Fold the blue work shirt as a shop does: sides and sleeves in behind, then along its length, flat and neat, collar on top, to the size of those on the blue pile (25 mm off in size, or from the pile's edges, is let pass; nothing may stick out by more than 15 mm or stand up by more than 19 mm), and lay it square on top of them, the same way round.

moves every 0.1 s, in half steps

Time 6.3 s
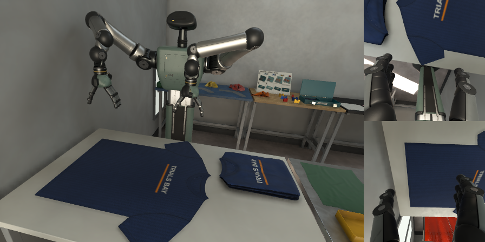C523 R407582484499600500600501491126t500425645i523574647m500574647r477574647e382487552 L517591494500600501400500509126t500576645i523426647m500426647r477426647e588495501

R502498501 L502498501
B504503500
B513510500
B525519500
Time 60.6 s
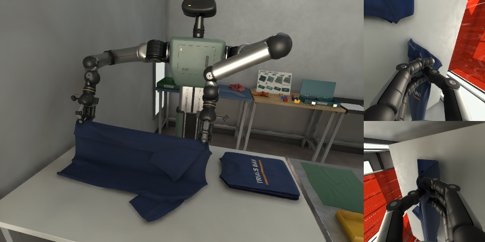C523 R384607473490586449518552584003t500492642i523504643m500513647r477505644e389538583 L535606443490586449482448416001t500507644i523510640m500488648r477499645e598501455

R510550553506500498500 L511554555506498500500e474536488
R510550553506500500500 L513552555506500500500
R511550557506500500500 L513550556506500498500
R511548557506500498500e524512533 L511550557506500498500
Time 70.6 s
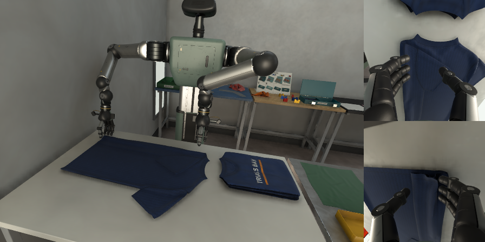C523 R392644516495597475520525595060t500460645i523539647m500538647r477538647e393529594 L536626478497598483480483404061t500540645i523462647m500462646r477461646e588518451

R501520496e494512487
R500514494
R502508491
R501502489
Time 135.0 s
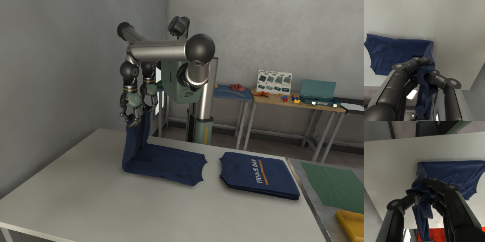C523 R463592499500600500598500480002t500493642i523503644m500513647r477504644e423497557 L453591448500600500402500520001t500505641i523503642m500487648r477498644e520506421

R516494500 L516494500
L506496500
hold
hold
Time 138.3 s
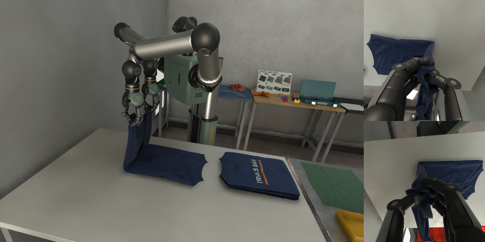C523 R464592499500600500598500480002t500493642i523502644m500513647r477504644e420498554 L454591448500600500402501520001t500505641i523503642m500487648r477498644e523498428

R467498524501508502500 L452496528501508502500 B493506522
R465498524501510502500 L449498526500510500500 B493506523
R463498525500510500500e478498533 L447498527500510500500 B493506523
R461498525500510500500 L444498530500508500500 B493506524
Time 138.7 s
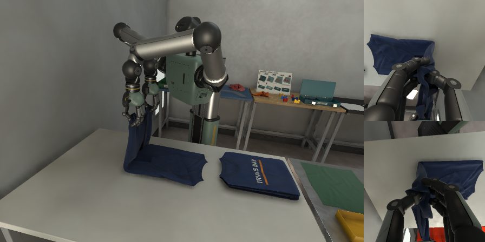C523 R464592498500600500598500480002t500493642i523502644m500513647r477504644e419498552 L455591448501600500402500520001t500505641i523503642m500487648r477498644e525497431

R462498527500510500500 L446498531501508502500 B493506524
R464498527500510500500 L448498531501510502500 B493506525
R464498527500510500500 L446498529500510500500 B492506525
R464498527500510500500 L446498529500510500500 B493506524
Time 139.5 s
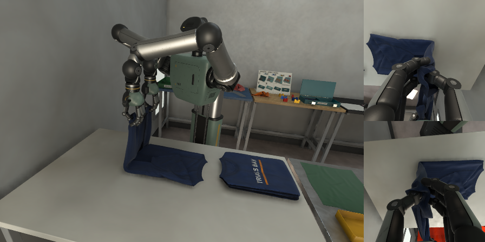C523 R464592499500600500598500480002t500493642i523502644m500513647r477504644e417500551 L455591448500600500402500520001t500505641i523503642m500487648r477498644e528496442

R466498526500508500500 L450498528500508500500 B493506524
R467500522500508500500e483500536 L449498526501508502500 B493506523
R467500522501510502500e484500533 L451498524501508502500 B493506522
R468498521501510502500e480504532 L453498525500510500500 B494505521
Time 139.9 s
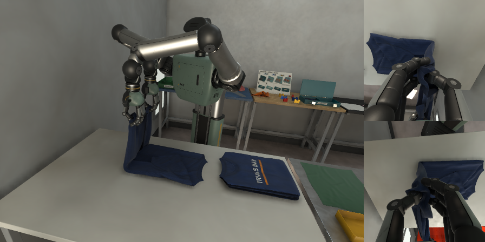C523 R464592499500600500598500480002t500493642i523502644m500513647r477504644e417500551 L455591448500600500402500520001t500505641i523503642m500487648r477498644e529497448

R470498521500508500500 L456498522498508501500 B494505520
R470498521500508500500 L458500522498508501500 B494505520
R472498520500508500500 L460500521501508502500t500484491 B494505519
R476498517501506502500 L462498521501506502500 B495504518
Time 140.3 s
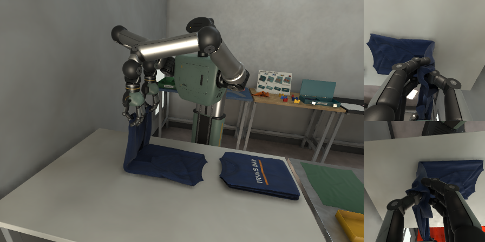C523 R464592499500600500598500480002t500493642i523502644m500513647r477504644e416502551 L455591448500600500402500520001t500505641i523503642m500487648r477498644e530499454

R478498516501506502500 L464498520500506500500 B495504517
R479498516500506500500 L469498517500506500500r500506497 B495504515
R479498516500506500500 L471498516501506502500 B496504514
R481498514498506501500 L473498516501504502500 B496504513
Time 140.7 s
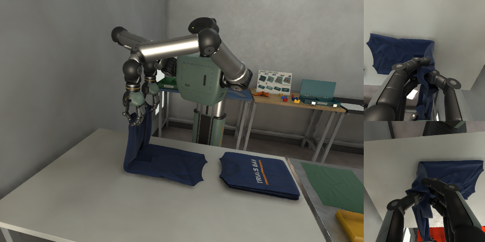C523 R464592499500600500598500480002t500493642i523502644m500513647r477504644e416503551 L455591448500600500402500520001t500505642i523503642m500487648r477498644e530501459

R484498511 L477498513500504500500 B497503512
R486498510500504500500 L480498510498504501500 B497503511
R490498509 L484498509498504501500 B497502509
R492500508501504502500 L486500510 B498502507
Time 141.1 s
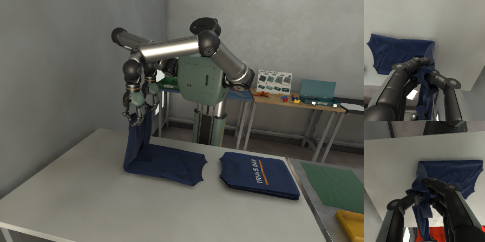C523 R465592499500600500598500481002t500493642i523502644m500513647r477504644e416504551 L455591448500600500402500520001t500505642i523503642m500487648r477498644e530502464

R494498508 L490498509501502502500 B498501506
R495498504500502500500 L493498504 B499501505
R499498502
L501498502 B500501501
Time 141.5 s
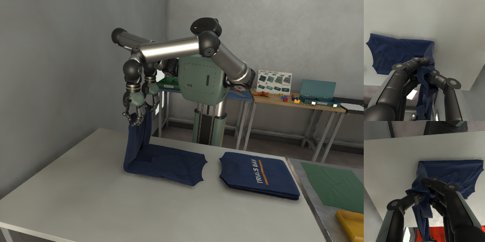C523 R464592498500600500598500480002t500493642i523502644m500513647r477504644e416505551 L455591448500600500402500519001t500505642i523503642m500487648r477498644e530503465

hold
hold
hold
hold
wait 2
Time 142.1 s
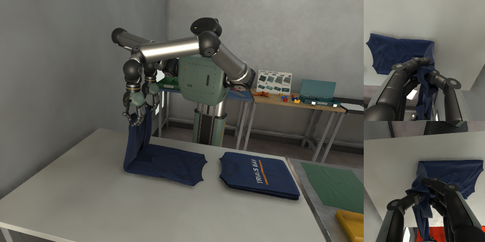C523 R465592498500600500598500481002t500493642i523502644m500513647r477504644e417505551 L455591448500600500402500519001t500505642i523503642m500487648r477498644e530503465

hold
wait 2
R508500500 L508500500
R512502499e509488494 L512502499
R520506497e518478489 L522506496
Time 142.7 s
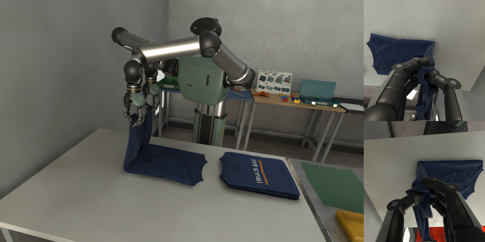C523 R465592498500600500598500481002t500493642i523502644m500513647r477504644e417504550 L456591447500600500402500519001t500505642i523503642m500487648r477498644e531503464

R530508496501500502500e524472481 L530510496501500502500
R540512493e529474471 L538516494
R545516490e527484464 L543520490
R545520490 L545522490501500502500
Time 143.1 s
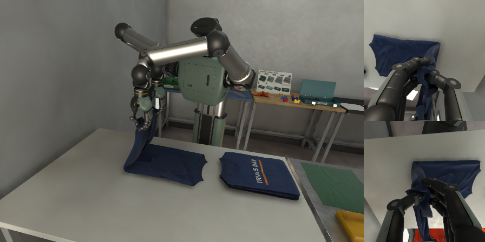C523 R474596496499600500598501481002t500493642i523502644m500513647r477504644e423498544 L464596445499600500402499519001t500505642i523503642m500487648r477498644e538502457

R543522492500500500500 L545522490
R543522492501500502500 L545524492
R543522492 L543526492
R543524492499500502500 L543526490501500502500
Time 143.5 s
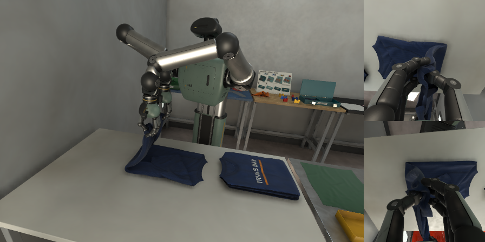C523 R483601494498600501598502480002t500493642i523502644m500513647r477504644e429499533 L473602443498600501402498520001t500505642i523503642m500487648r477498644e546503450

R543526492 L541526491
R542528493501500502500 L540530493501500502500
R540530493 L540532493501500504500
R538532494501500502500e533512456 L539532491
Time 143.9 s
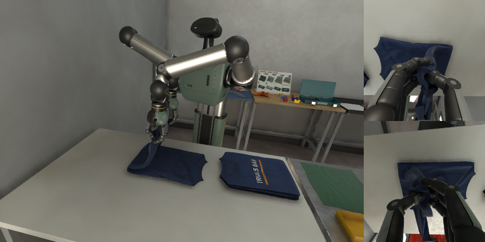C523 R492608491496600501598504480002t500493642i523502644m500513647r477504644e436502522 L482608441496600501402495519001t500505642i523503642m500487648r477498644e555506444

R538532494499500502500 L539532491499500502500
R538532494 L538532494499500502500
R538534494501500502500 L538534494501500502500
R536534494 L538534494501500502500
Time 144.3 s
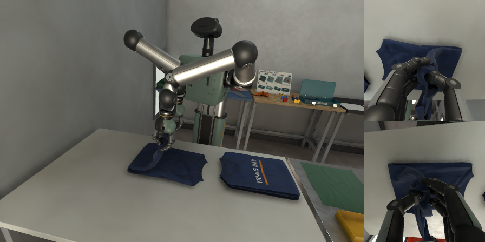C523 R500616489495600502598506480002t500493642i523502644m500513647r477504644e444506512 L490616439494600501402494519001t500505642i523503642m500487648r477498644e561509439

R536534494501500502500 L535534492501500504500
R536532494499500502500 L535532492
R536532496499500502500 L538532494501500502500
R536534494499500502500 L538532494
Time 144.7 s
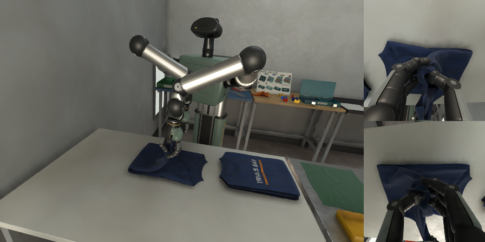C523 R507623488493600502598508480002t500493642i523502644m500513647r477504644e452512504 L498624437492600502402492519001t500505642i523503642m500487648r477498644e568513435

R536534494501500502500 L535534492499500502500
R534534495501498502500 L535534492499500504500
R533534493501500502500 L537534492e538536481
R533534493501500502500 L535532492501500502500e536538482
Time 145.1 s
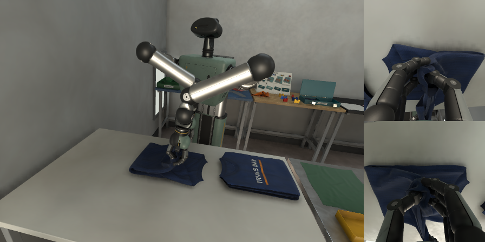C523 R515631485491600503598510480002t500493642i523502644m500513647r477504644e462518498 L506632435490600502402490520001t500505642i523503642m500487648r477498644e576519431

R534534495499500502500e539538477 L535532492501500502500
R534536497499500502500 L536534494501500504500
R534534497501500502500 L534534495e536534488
R532534495501500502500 L532534495501500502500e538542488
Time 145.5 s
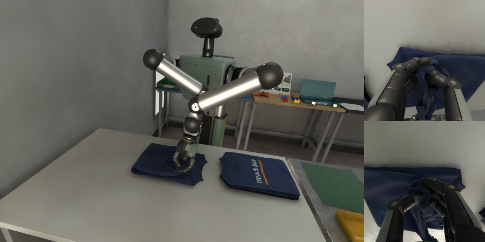C523 R522639484488599503597512481002t500493642i523502644m500513647r477504644e471525493 L513639433488599503403488520001t500505642i523503642m500487648r477498644e584525428

R532534495499500502500 L531532493501500502500e535538491
R527528499499500502500 L528528495499498502500e528526495
R521522501501500502500 L520522499499498502500
R515514500 L513514501501500502500
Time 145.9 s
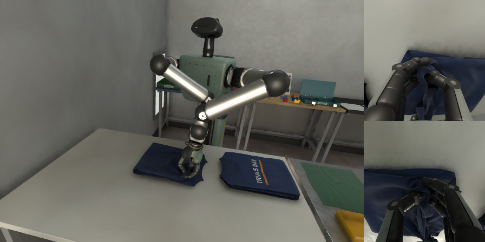C523 R528645482486599503597514481002t500493642i523502644m500513647r477504644e479531490 L519646432486599503403486519001t500505642i523503642m500487648r477498644e590531427

R509508502 L507508502e516516498
L504502501
hold
hold
L499498502
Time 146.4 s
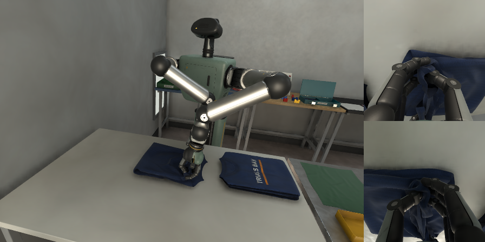C523 R528646482487599503597514481002t500493642i523502644m500513647r477504644e480532490 L520646432486599503403486519001t500505642i523503642m500487648r477498644e592533427

hold
hold
hold
L498498501
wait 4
R505500503499500498500t500513493i500497499m500487495r500497499 L502500501t500488493i500498500m500515494r500502498
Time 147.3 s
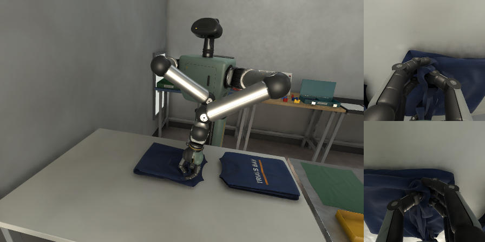C523 R528646482487599503597514481002t500493642i523502644m500513647r477504644e480532490 L520646432486599503403486519001t500505642i523503642m500487648r477498644e592533427

R509502502499500496500t500497499i500512502m500501498r500511502 L508502500499500498500t500505500i500484504m500500498r500488502
R509500502499500496500t500477503i500521503m500516500r500526503 L510502499499500496500t500525503i500468505m500485499r500475503
R509500502499500496500t500472503i500526502m500517500r500523502 L508500500498500494500t500527504i500465504m500480500r500471503
R507500502498500494500t500470502m500520500r500520501 L508498500t500530502m500480500r500477501
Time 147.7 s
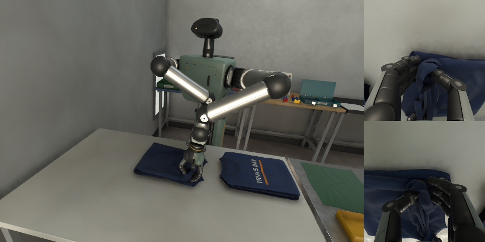C523 R530647482489599502598511481027t500479644i523520647m500524647r477523646e479533490 L522647431489599502403488519027t500521644i523477647m500476647r477477647e592533427

R506500500498500494500t500483501i500515500r500512500 L508498500499500496500t500517501
R508500500498500494500t500492500m500506500 L509500502499500496500t500509500
R508498500498500494500t500498500m500502500e485516500 L507500502499500496500
R506498500498500494500e479522499 L506500500499500496500t500501500
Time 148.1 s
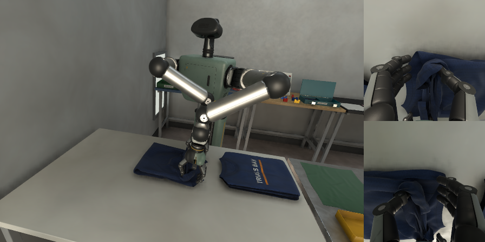C523 R532647482493600501598507481055t500463645i523534647m500535647r477535646e477534490 L524647431491600502402491519055t500537645i523464647m500464647r477465647e591533427

R505500503498500494500e484522500 L506498500499500496500
R504500501499500496500e490512501 L504498501499500496500
R505498503499500496500e490508501 L504498501498500494500
R504498501498500494500 L506498500
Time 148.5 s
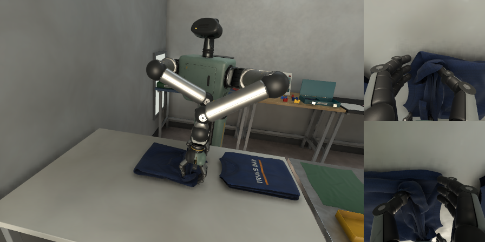C523 R533647481497600501598503481055t500463645i523535647m500535647r477535646e474537490 L525647430494600501402494519055t500537645i523464647m500464647r477464647e590532427

R504500501498500494500 L504500501499500496500
R503500503499500496500 L503500503499500496500
R503498503498500494500 L502498501499500496500
R502498501498500494500 L502498501499500496500
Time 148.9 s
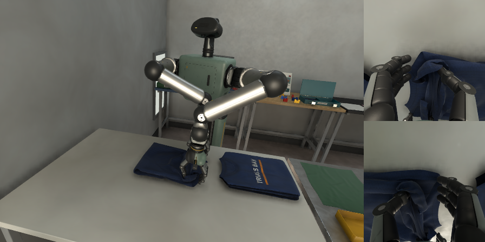C523 R534647481501600500598499481055t500463645i523535647m500535647r477535646e472538490 L526647430497600501402497519055t500537645i523464647m500464647r477464647e589532427

R502498501498500494500 L502498501498500494500
R501494504498500494500 L503494503498500492500
R501490502498500492500 L501488504498500492500
R501482502497500490500 L499480504498500492500
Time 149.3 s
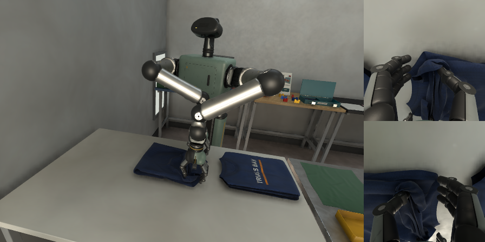C523 R535646481506600499598494481055t500463645i523535647m500535647r477535646e468538491 L526646430502600499402502519055t500537645i523464647m500464647r477464647e585530427

R499474502497500490500 L499474502497500490500
R499468502499500490500 L501466502499500490500
R499464504500500492500 L499462502499500490500
R499462502498500492500 L499460504497500490500
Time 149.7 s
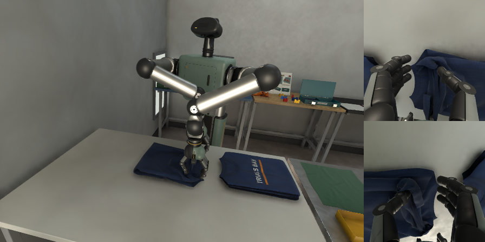C523 R535641481512599498597488481055t500463645i523535647m500535647r477535646e462536493 L527641430508600498402508519055t500537645i523464647m500464647r477464647e582526428

R499462502497500490500 L499460504497500490500
R499476502 L501474504
hold
hold
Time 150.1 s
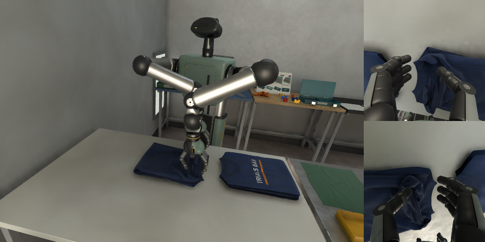C523 R535635481517598496597483481055t500463645i523535647m500535647r477535646e457534495 L527635430513599497403513519055t500537645i523464647m500464647r477464647e580523429

hold
R501498502
L499498502
hold
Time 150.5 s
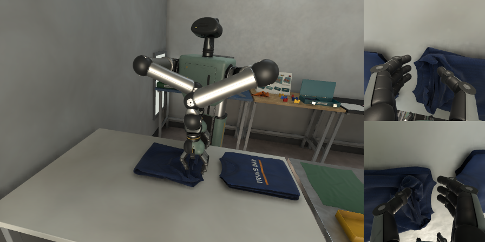C523 R535635481517599496597483481055t500463645i523535647m500535647r477535646e458534495 L527635430513599497403513519055t500537645i523464647m500464647r477464647e580523429

R501498502
hold
hold
hold
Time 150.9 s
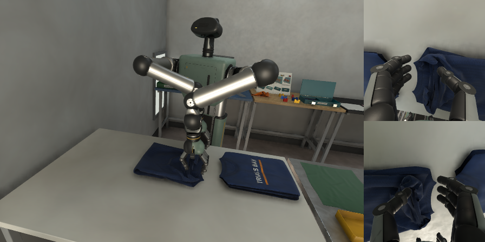C523 R535634481517599496597483481055t500463645i523535647m500535647r477535646e458533495 L527635430513599497403513519055t500537645i523464647m500464647r477464647e580523429

R497498503500498500500t500497500i500504500m500504500r500504500 L497496503498484501500
R492498502500496500500t500493500i500507500m500507500r500507500 L495494504499470502500
R485498500500492500500t500490500i500510500m500510500r500510500e493490506 L493492504499466502500
R481498499498488501500t500488500i500511500m500511500r500511500 L493492504499464502500
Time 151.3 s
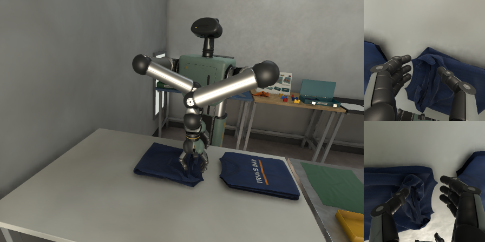C523 R533634481517599497597483485069t500456645i523543647m500543647r477543647e457532496 L525634430512599499401512498055t500537645i523464647m500464647r477464647e580524429

R475496499499486502500t500488500i500512500m500512500r500512500 L495494504497462503500
R470496498501482502500t500488500i500512500m500512500r500512500 L495494504497464503500
R468498498501480502500t500487500i500512500m500512500r500512500 L495496505499466502500
R466498497499480502500t500487500i500511500m500511500r500512500 L493496506499464502500e502500499
